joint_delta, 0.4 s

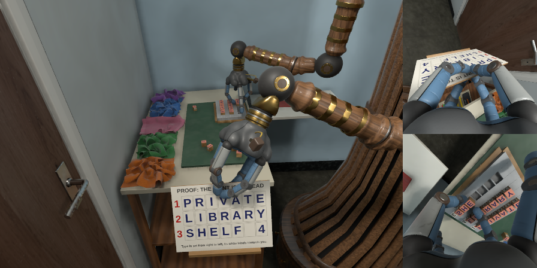R joints 71 0 -45 102 0 -101 -29, 491 -439 846, 0 0 -100, 100 6 0, 27, tips 0 -22 179, 137 0 164, 0 25 178, -138 0 164. L joints -49 -11 49 125 -19 -88 -141, 588 402 1028, 48 43 -76, 58 49 65, 4, tips 0 12 175, 11 0 175, 0 -12 176, -11 -1 176. Torso joints 557. Base. Camera 575 835 1484, 9 -83 -55, -100 -6 -8

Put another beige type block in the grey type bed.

R472506489532504462632501t500499500i507500495m500499501r494500495 L500500500501499500500496t495479484i465481469m517538465r533515472 B500500500
